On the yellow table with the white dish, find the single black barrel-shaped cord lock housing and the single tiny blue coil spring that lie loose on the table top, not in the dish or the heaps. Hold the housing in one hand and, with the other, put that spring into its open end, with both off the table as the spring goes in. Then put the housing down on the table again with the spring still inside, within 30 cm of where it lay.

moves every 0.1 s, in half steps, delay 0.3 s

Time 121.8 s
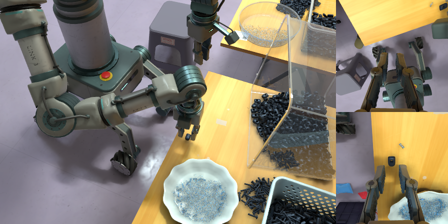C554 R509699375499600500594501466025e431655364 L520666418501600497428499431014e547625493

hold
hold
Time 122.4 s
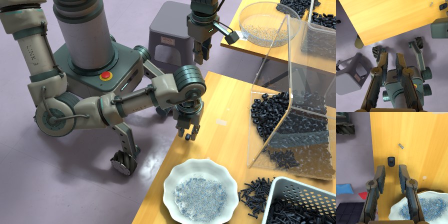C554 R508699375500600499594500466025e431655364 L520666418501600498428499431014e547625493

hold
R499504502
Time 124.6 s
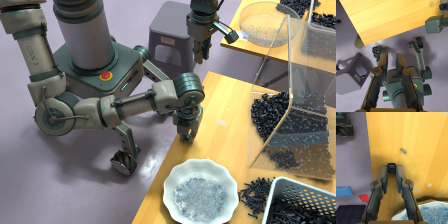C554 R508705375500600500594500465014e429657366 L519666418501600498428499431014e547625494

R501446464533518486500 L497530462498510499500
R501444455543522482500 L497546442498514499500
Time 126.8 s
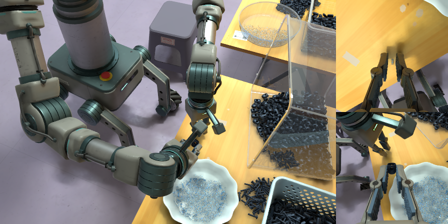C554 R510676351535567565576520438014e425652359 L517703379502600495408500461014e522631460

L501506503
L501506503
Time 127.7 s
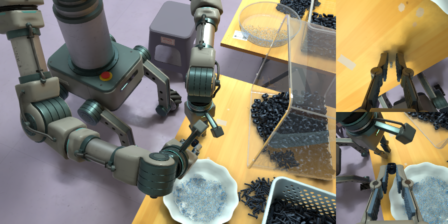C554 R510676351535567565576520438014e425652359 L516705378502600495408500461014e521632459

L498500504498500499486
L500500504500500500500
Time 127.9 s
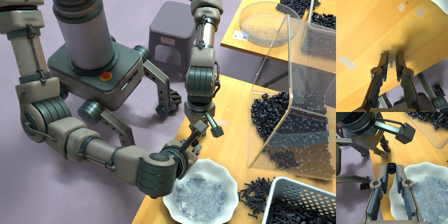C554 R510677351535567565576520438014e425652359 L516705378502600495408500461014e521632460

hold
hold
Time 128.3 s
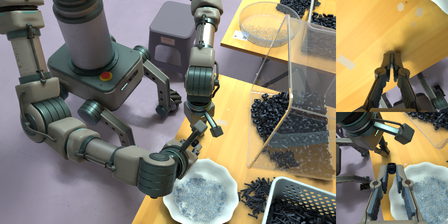C554 R510676351535567565576520438014e425652359 L516705378502600495408500461004e521632460

L499468502493500496500
L501456503485498494500
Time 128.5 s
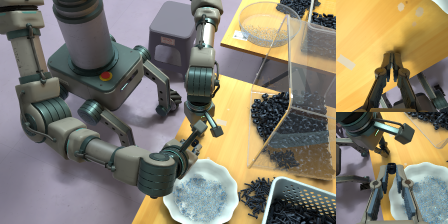C554 R510676351535567565576520438014e425652359 L516705378502600495408500461004e521632460

L503448504472496490500
L505444503460494486500
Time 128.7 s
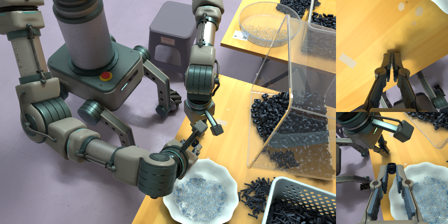C554 R510677351535567565576520438014e425652359 L516703379502600494408500461004e522632461

L504444502454494485500
R500496504501500498500 L503448504449494485500e535512566
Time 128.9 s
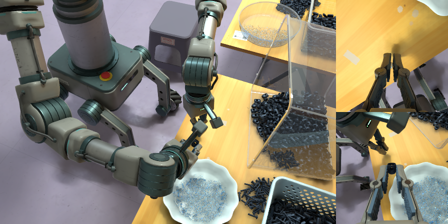C554 R510676350535567565576520438014e425652359 L516698379506599486408500460004e525632464

R502498510506500497500 L503450504448496484500e528518567
R505500516513500493500 L501448503447496485500e517526563
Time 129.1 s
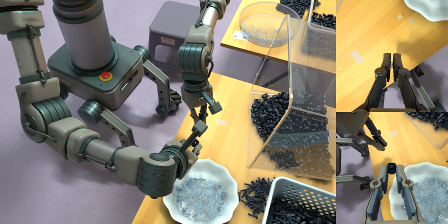C554 R510676351535567565576520438014e425652359 L517694379510596475409499459004e531632470

R511502531525500486500 L501448503447494485500
R515500544538500479500 L503446504447496485500
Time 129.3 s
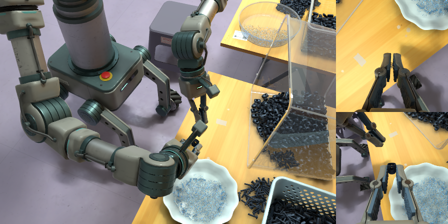C554 R510676351536566566576520438014e425652359 L517687379518587454410496457004e535633478

R519500551544502476500 L503448504447496485500
R519502553545502474500 L503446504445496484500
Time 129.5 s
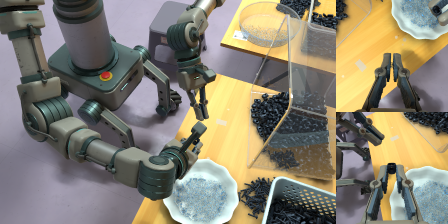C554 R511677353538561570577521440014e425653360 L518681379523575439410492456004e537636485

R519502551543500475500 L503446504445496484500
R515500544538500479500 L503448504448498486500e469546545
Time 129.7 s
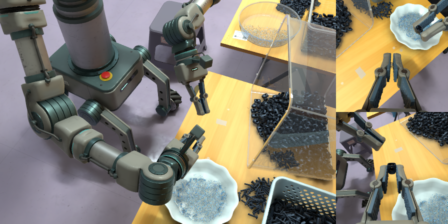C554 R513677358542546578579524443014e426656363 L518676380528561426411488457004e537640491

R511500535528500485500 L503460499456500488500e468538531
R506498523519500490500 L504472493464500490500e467534516
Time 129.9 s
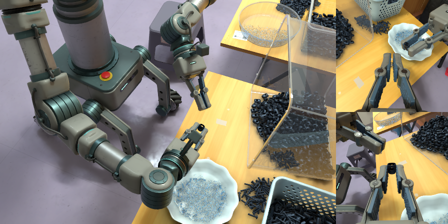C554 R515678363546527584581526447014e428659368 L518670380532544416411484458004e535645497

R502496513510500494500 L504488484476500494500e470524500
L505504478488500498500e480516487
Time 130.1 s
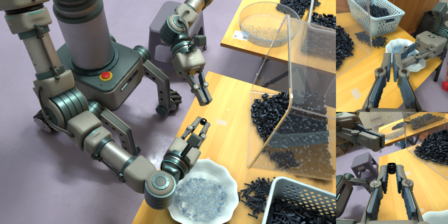C554 R517678368548513587583527451014e431661373 L519665380534527410410481461004e532650502

L507508479
L504508484
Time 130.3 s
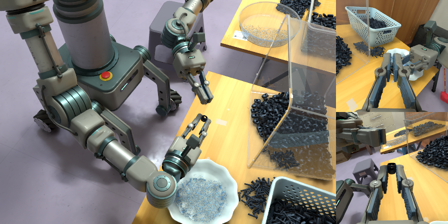C554 R517678370548506587584527452014e432662375 L519663379535515407410479463004e529653505

L504502493
L501498498
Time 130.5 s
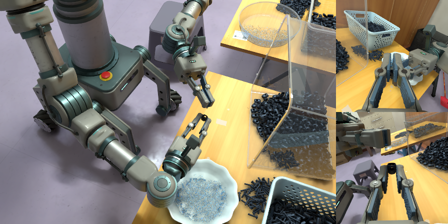C554 R517678370548505588584527452014e432663375 L520664376535512407409478463004e527655503

hold
hold
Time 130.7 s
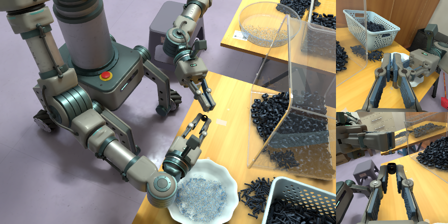C554 R517678370548505588584527452014e432663375 L520665374535512407410478463004e526655502

hold
L497500501
L496504500
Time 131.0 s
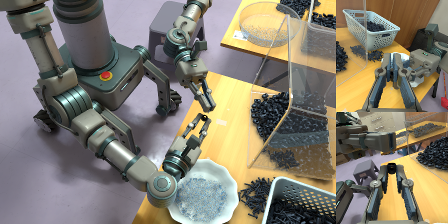C554 R517678370548505588584527452014e432663375 L521665374535512407410478463004e526655501

L494508499
L496510500
L497506501
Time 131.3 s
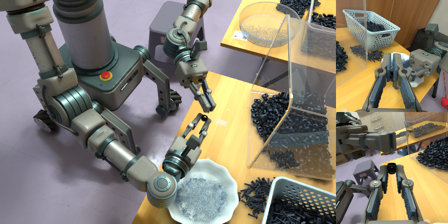C554 R517678370548505588584527452014e432663375 L521665374535512407410478463004e525656501

L498502504
hold
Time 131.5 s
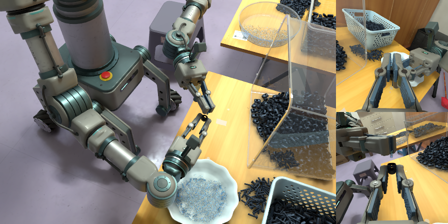C554 R517678370548505588584527452014e432663375 L520666374535512407410478463004e525656501

L499498502
hold
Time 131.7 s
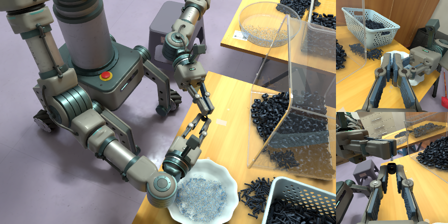C554 R517678370548505588584527452014e432663375 L520667374535512407410478463004e524657501

hold
L498498504
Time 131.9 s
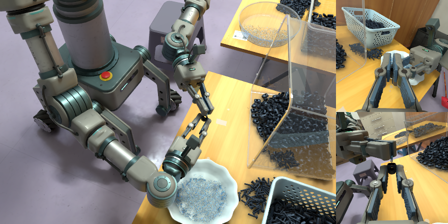C554 R517678370548505588584527452014e432663375 L519668374535512407410478463004e524657501

L496502503
L496506503
L496506503
L498504504
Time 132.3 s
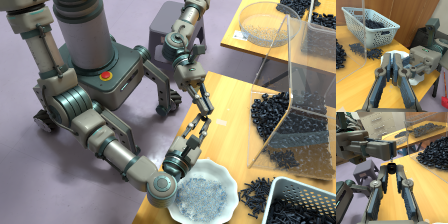C554 R517678370548505588584527452014e432663375 L519668374535512407410478463004e523657501

hold
L499498502
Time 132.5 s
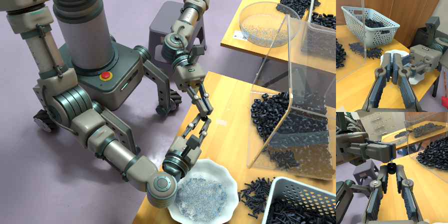C554 R517678370548505588584527452014e432663375 L519669374535512407410478463004e523658501

L499496502500500500510
L499496502500500500508
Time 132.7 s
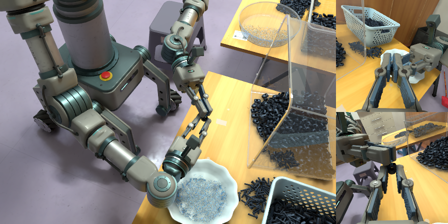C554 R517678370548505588584527452014e432663375 L519669374535512407410478463004e522658502

hold
hold
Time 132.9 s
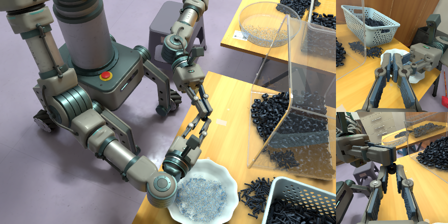C554 R517678370548505588584527452014e432663375 L519670374535512407410478463004e522658502

hold
L500488504
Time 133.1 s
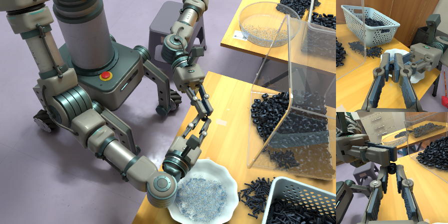C554 R517678370548505588584527452014e432663375 L519670374535512407410478463014e522658502

L501480507
L498472521e517490511
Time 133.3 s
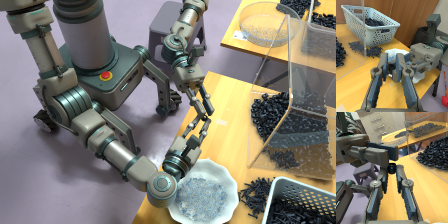C554 R517678370548505588584527452014e432663375 L519670374535512407410478463014e522658502

L492468532e518490521
L493476530e510494519
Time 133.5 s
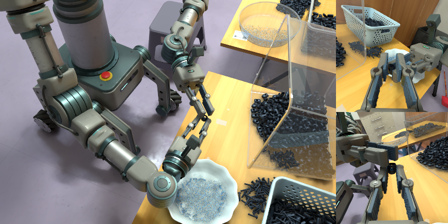C554 R517678370548505588584527452014e432663375 L519670374535512407410478463014e523658502

L494486520e504498514
L494494511e500500504
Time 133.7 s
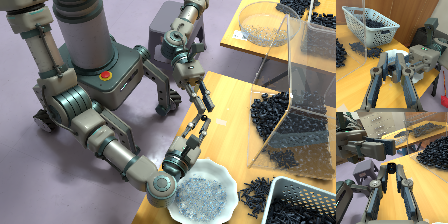C554 R517678370548505588584527452014e432663375 L519667376535512407410478463014e524657503

hold
L499496502
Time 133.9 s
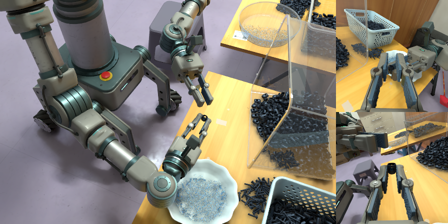C554 R517678370548505588584527452014e432663375 L518664379535513407410478463014e526656506

hold
L501496503
